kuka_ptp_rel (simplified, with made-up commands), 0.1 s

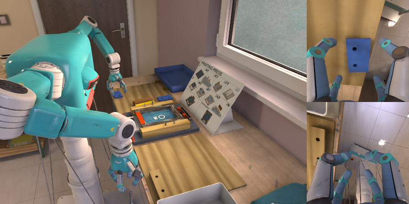R joints 78 107 -106 133 83 -57 -118, 271 -441 123, 0 0 -100, -94 34 0, 40, tips 0 -27 123, 27 0 123, 0 27 123, -27 0 123. L joints 11 100 -53 140 -119 56 -59, 208 414 50, 0 0 -100, -44 -90 0, 104, tips 0 59 123, 59 0 123, 0 -59 123, -59 0 124. Torso joints 464. Base. Camera 321 -985 703, 8 87 -48, 99 -11 -3

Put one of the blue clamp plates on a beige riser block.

R: PTP_REL {A1 0.02, A2 0.01, A3 0.02, A4 0.09, A5 -0.05, A6 -0.05, A7 0.11}
R: GRIP(40.5)
L: PTP_REL {A1 -0.22, A2 -0.14, A3 -0.20, A4 -0.32, A5 -0.31, A6 -0.30, A7 -0.12}
L: GRIP(104.5)
